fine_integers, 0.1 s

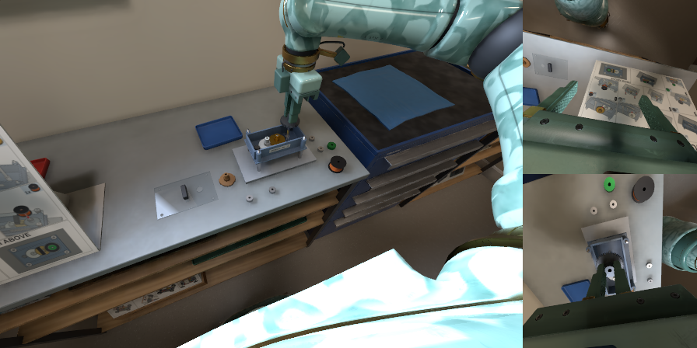R 513 -236 963, 0 0 -100, -100 0 0, 15. L 402 337 1106, 0 -1 -100, 1 100 -1, 110. Base. Head -21 55. Camera 169 -26 1278, 53 -20 -82, -36 -93 0
51334,-23612,96324,-22216,22142,18,1521,40212,33691,110557,134,31410,-132,11000,0,0,0,-3669,9628

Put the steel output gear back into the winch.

51388,-23605,95821,-22215,22144,22,902,40207,33677,110561,135,31410,-130,11000,11,6,-2,-3669,9628
